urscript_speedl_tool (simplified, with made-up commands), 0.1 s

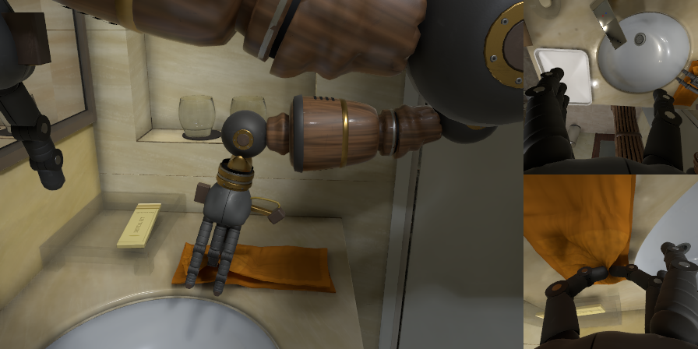R -83 412 716, -24 97 -1, -11 -3 -99, 1, tips 0 -13 129, 23 78 145, 0 6 132, -23 81 144. L -189 132 304, 0 100 0, 9 0 100, 126, tips 0 76 145, 23 -74 147, 0 -74 147, -23 -74 147. Camera 445, 0 33 94, 100 0 0

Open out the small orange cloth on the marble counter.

right: speedl(in_tool([-0.004, -0.002, 0.000, 0.00, 0.00, 0.00]), a=5)
right: rq_move(255)
right: set_thumb([0.000, 0.000, 0.000])
right: set_index([0.000, 0.000, 0.000])
right: set_middle([0.000, 0.000, 0.000])
right: set_ring([0.000, 0.000, 0.000])
left: speedl(in_tool([0.000, 0.000, 0.000, 0.00, 0.00, 0.00]), a=5)
left: rq_move(0)
left: set_thumb([0.000, 0.000, 0.000])
left: set_index([0.000, 0.000, 0.000])
left: set_middle([0.000, 0.000, 0.000])
left: set_ring([0.000, 0.000, 0.000])
